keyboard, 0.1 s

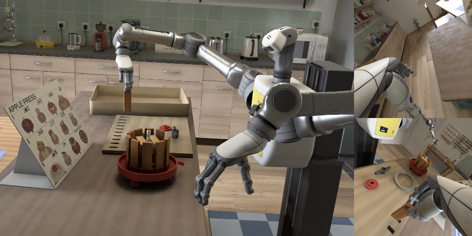R -204 427 1736, 0 100 0, 25 0 -97, 6, tips 17 38 134, 26 60 135, 8 60 135, -11 46 60. L 130 414 772, 0 100 0, 92 0 38, 104, tips 9 10 133, 25 -112 135, 6 -113 135, -11 -113 131. Camera 625, 2 31 95, 100 -6 0

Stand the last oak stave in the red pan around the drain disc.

R> d9 r6 s21 q4 x6
